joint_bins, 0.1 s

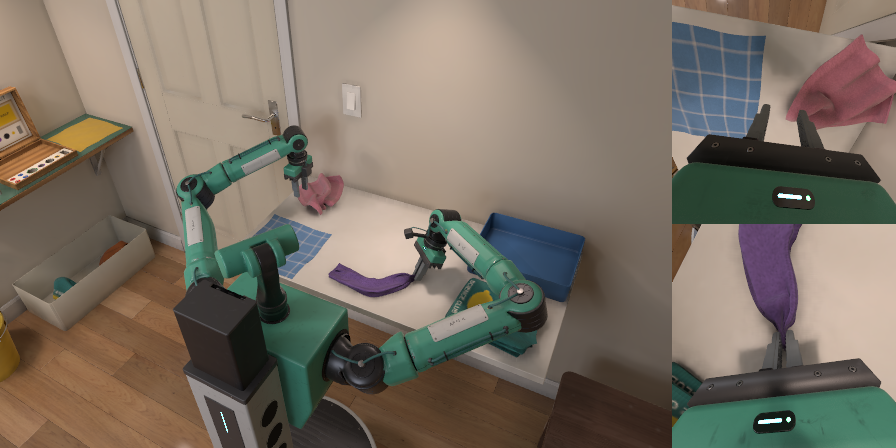R joints 118 49 -110 105 -51 85 -84, 507 -204 795, -27 26 -93, 71 71 0, 7. L joints 112 44 -91 84 104 -106 -51, 631 297 890, 1 1 -100, 100 -4 1, 41. Torso joints 319. Base. Camera -604 -609 1952, 66 41 -63, 49 -87 -5

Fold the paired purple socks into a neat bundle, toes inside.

135 126 126 134 123 126 139 0 128 128 128 128 128 128 128 94 128 128 128 128
